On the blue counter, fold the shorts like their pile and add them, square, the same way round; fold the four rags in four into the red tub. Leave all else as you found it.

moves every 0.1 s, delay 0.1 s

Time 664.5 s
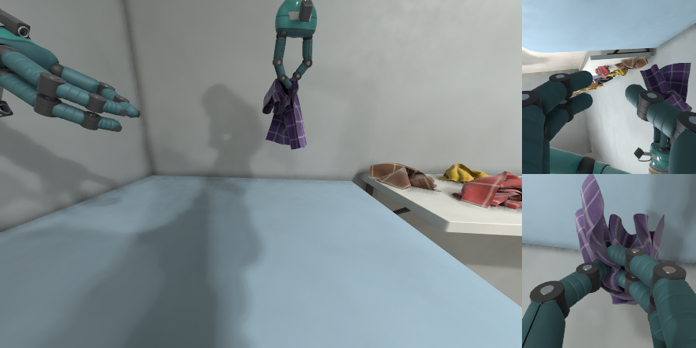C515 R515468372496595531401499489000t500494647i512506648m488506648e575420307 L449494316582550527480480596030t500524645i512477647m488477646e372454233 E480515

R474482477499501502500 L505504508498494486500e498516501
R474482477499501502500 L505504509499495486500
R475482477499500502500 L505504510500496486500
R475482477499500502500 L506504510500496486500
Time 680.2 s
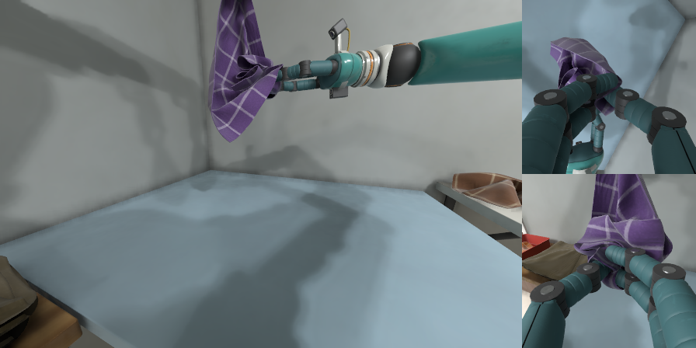C516 R507477337401510493493500600000t500494646i512505648m488505648e609478281 L487446335480591536493462592000t500503645i512500645m488497648e443407265 E495515

hold
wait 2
R499501500t500526483i500479488m500478487
R498501500500501499500t500508493i500496495m500495495e499503500
R498501500t500485499i500516499m500515499e499505500
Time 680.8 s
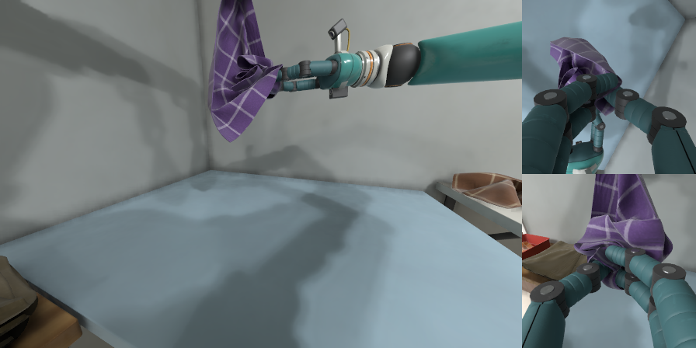C516 R507478337401510493493500600000t500494646i512505647m488505648e609478281 L487446335480591536493462592000t500503645i512500645m488497648e443407265 E495515

R498501500500500499500t500477500i500521500m500520499e498504501
R498502500500500498500t500474501i500525501m500525500e498504501
R498500500t500486500i500514500m500514500e498504501
R498502499500500499500t500496500i500506500m500506500e498504501
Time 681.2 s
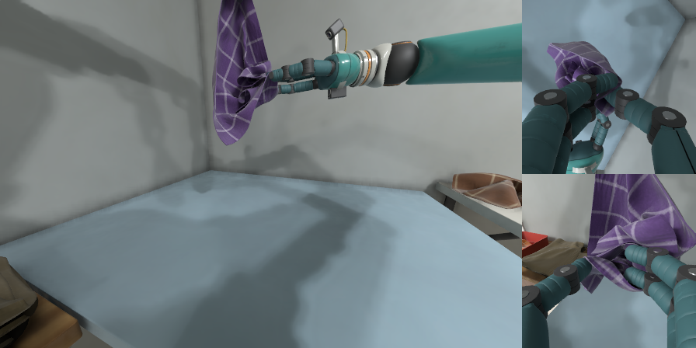C516 R506478337401512493493500600037t500472646i512526647m488525647e609480281 L487446335480591536493462592000t500503645i512500645m488497648e443407265 E495515

R498501500500500499500e498504501
R498500500500500499500i500499500e498504501
R498502500500500499500e499504501
Re499502501
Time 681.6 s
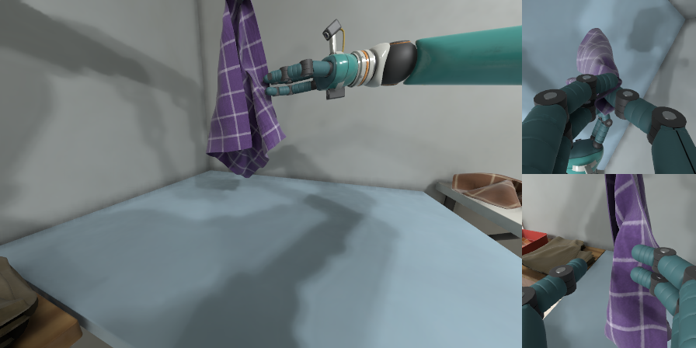C516 R505479336401514493493500600041t500471646i512529647m488528647e608482282 L487446335480591536493462592000t500503645i512500645m488497648e443407265 E495515

hold
hold
hold
hold
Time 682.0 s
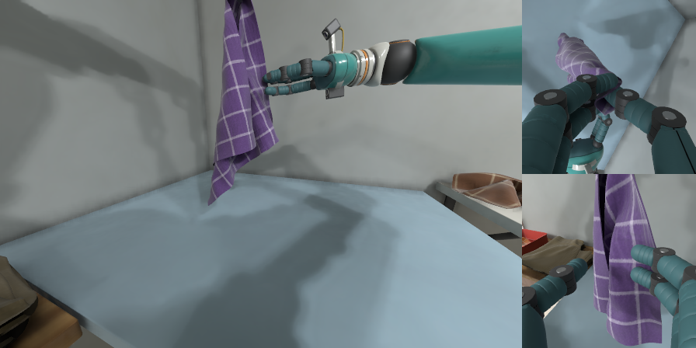C516 R505479336401514493493500600040t500471646i512528647m488528647e607483282 L487446335480591536493462592000t500503645i512500645m488497648e443407265 E495515

hold
hold
hold
hold
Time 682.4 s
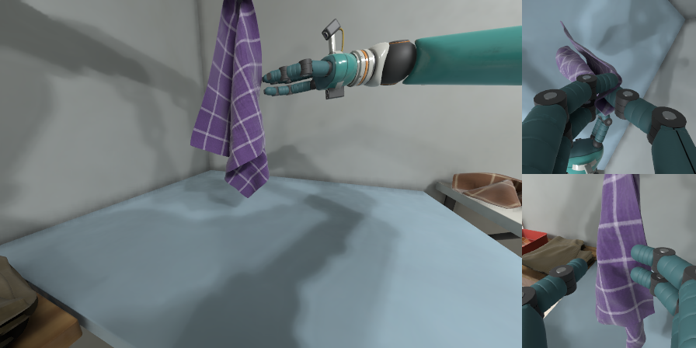C516 R505479337401514493493500600040t500471646i512528647m488528647e607483282 L487446335480591536493462592000t500503645i512500645m488497648e443407265 E495515

hold
hold
R505501500
R511503500500501500500e505506495
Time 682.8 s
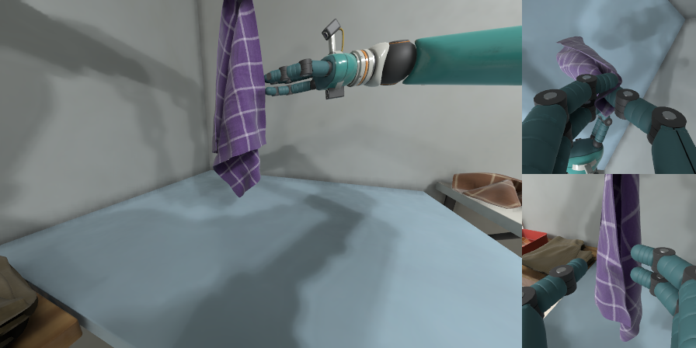C516 R505479336401514493493500600040t500471646i512528647m488528647e607483282 L487446335480591536493462592000t500503645i512500645m488497648e443407265 E495515

R517504501e507510492
R521505502500501500500e508512490 L501500500
R523506502500502500500e508512490
R522508501500502500500e508513489
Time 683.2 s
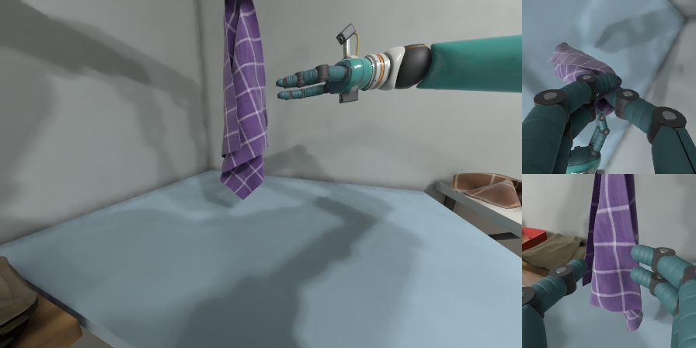C516 R513481337401514495495500600040t500471646i512528647m488528647e610486279 L487446335480591536493462592000t500503645i512500645m488497648e443407265 E495515

R516513500500504501500e509517487
R510519498500507502500e509521484
R507522496500508502500e509524481
R505521495501508502500e507524481
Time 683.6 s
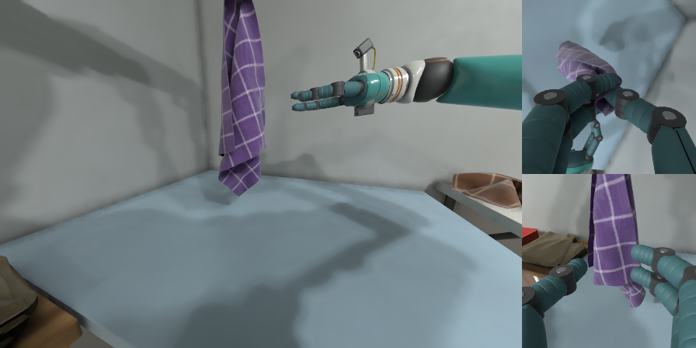C516 R520488337401512503503500600040t500471646i512528647m488528647e614494272 L487446335480591536493462592000t500503645i512500645m488497648e444407266 E495515

R504524496500508502500e506525480
R505522497500509502500e506520481
R504518497500507501500
R503513497500505501500
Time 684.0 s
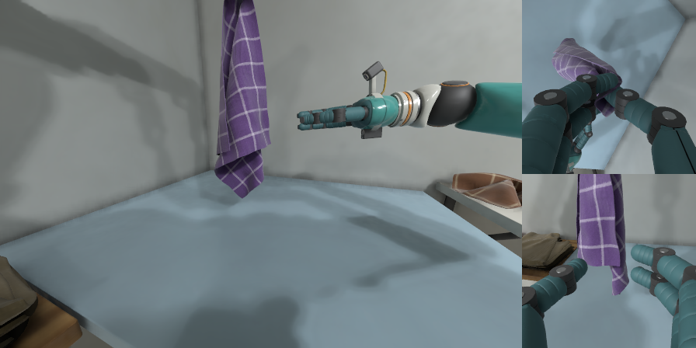C516 R522498335402510516516500599040t500471646i512528647m488528647e617504264 L487446335480591536493462592000t500503645i512500645m488497648e444407265 E495515

R501507499
hold
R500500500
hold
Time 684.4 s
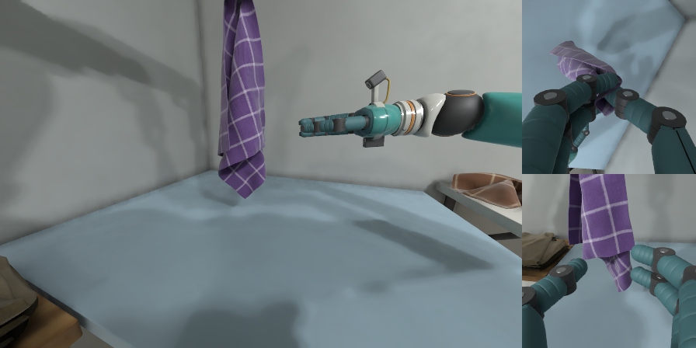C516 R522500335402509519519500598040t500471646i512528647m488528647e618506261 L487446335480591536493462592000t500503645i512500645m488497648e444407265 E495515

hold
hold
hold
hold
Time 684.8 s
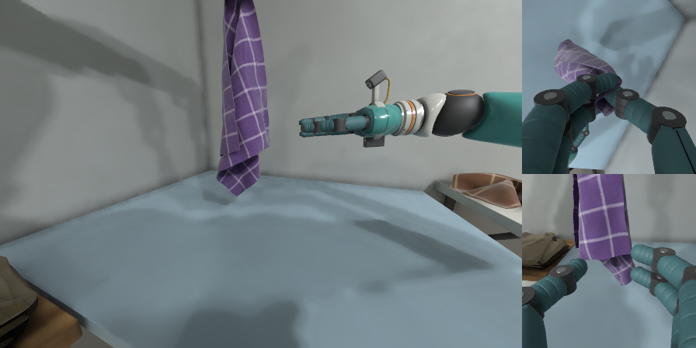C516 R522500335402509519519500598040t500471646i512528647m488528647e618506261 L487446335480591536493462592000t500503645i512500645m488497648e444407265 E495515

hold
hold
hold
hold
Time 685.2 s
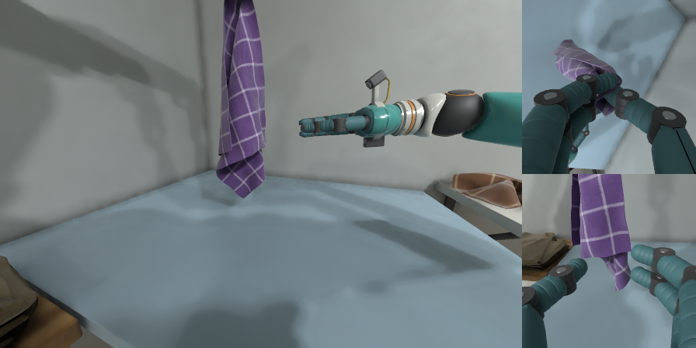C516 R522500335402509519519500598040t500471646i512528647m488528647e618506261 L487446335480591536493462592000t500503645i512500645m488497648e444407265 E495515

hold
hold
hold
hold
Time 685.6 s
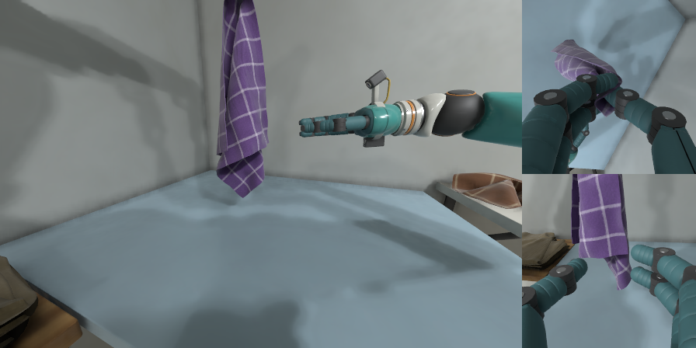C516 R522500335402509519519500598040t500471646i512528647m488528647e618506261 L487446335480591536493462592000t500503645i512500645m488497648e444407265 E495515

hold
hold
hold
hold
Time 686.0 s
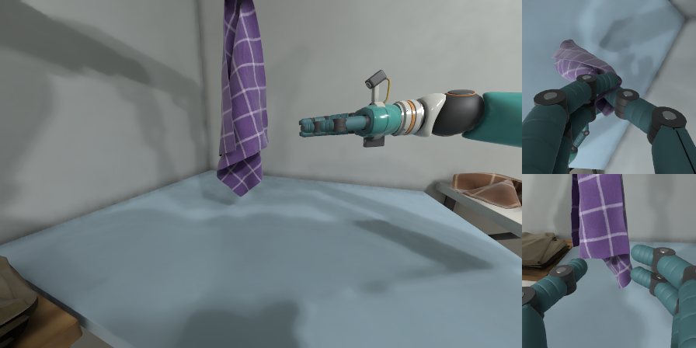C516 R522500335402509519519500598040t500471646i512528647m488528647e618506261 L487446335480591536493462592000t500503645i512500645m488497648e444407265 E495515

hold
hold
hold
hold
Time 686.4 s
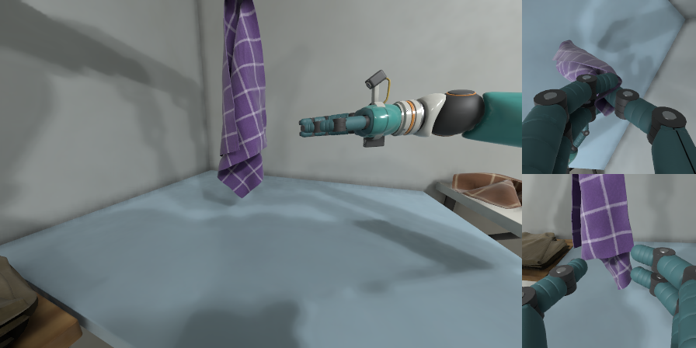C516 R522500335402509519519500598040t500471646i512528647m488528647e618506261 L487446335480591536493462592000t500503645i512500645m488497648e444407265 E495515

hold
hold
hold
R499500500t500505500i500495500m500495500 L499500501499503501500
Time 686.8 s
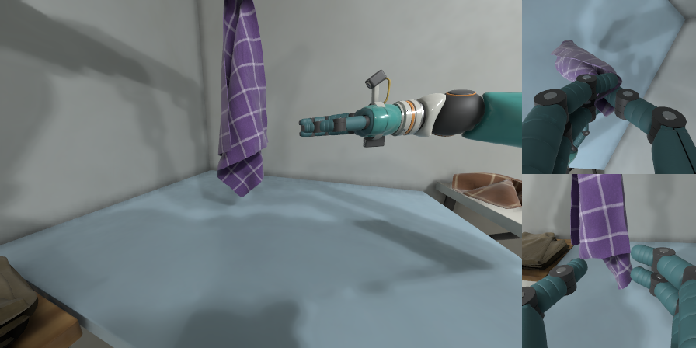C516 R522500335402509519519500598040t500471646i512528647m488528647e618506261 L487446335480591536493462592000t500503645i512500645m488497648e444407265 E495515

R498501499500499500500 L499500502498507503500
R498502499t500501500i500499500m500499500 L498500504497511504500
R498502499500498501500t500507498i500495499m500495499 L498500504496514505500
R497502498t500501500i500499500m500499500 L498500504496515506500
